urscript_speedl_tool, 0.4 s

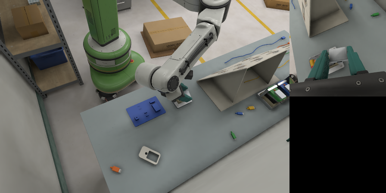R 204 582 372, 72 68 15, 21 0 -98, 41. Camera 1499, 6 85 52, 100 -7 0

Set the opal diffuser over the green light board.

speedl(in_tool([0.001, -0.092, 0.032, 0.40, 0.01, -0.41]), a=5)
rq_move(156)
